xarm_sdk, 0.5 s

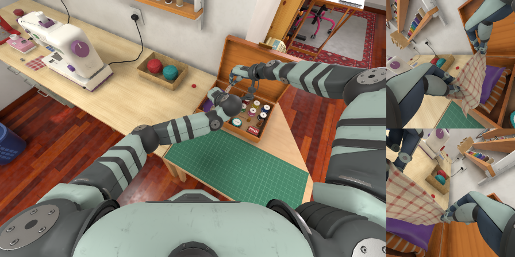R 651 -184 919, 15 19 -97, 69 68 24, 0, tips 13 31 107, 15 42 105, 6 41 107, -9 36 47. L 547 -112 918, 28 -18 -94, -84 -53 -15, 0, tips 13 -32 106, 22 -40 105, 5 -40 106, -8 -36 47. Base. Head 0 62. Camera 120 -2 1467, 46 0 -89, 0 -100 0
right.set_servo_cartesian([651.2, -183.5, 918.9, 166.2, -1.4, 134.9])
right.set_gripper_position(0)
right.move_thumb(13.1, 30.9, 106.5)
right.move_index(14.5, 42.5, 105.4)
right.move_middle(5.6, 41.2, 107.0)
right.move_ring(-8.8, 36.1, 46.7)
left.set_servo_cartesian([547.1, -111.6, 918.2, -171.1, -17.4, -60.6])
left.set_gripper_position(0)
left.move_thumb(13.3, -32.3, 105.7)
left.move_index(22.2, -39.9, 104.8)
left.move_middle(4.5, -40.3, 106.4)
left.move_ring(-8.4, -36.2, 46.6)
base.move(0.0, 0.0, 0.0)
head.move(-0.1, 62.1)

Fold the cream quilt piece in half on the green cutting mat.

right.set_servo_cartesian([565.2, -169.9, 925.6, 169.4, -6.0, 126.2])
right.move_thumb(14.7, 59.0, 96.3)
right.move_index(16.0, 29.6, 100.7)
right.move_middle(3.3, 28.4, 99.5)
right.move_ring(-8.8, 36.1, 46.6)
left.set_servo_cartesian([477.0, -73.0, 922.5, -171.1, -15.7, -67.4])
left.move_thumb(14.8, -54.7, 96.7)
left.move_index(16.4, -30.4, 100.2)
left.move_middle(3.7, -29.1, 100.7)
left.move_ring(-8.4, -36.2, 46.5)
base.move(-0.1, 0.0, 0.0)
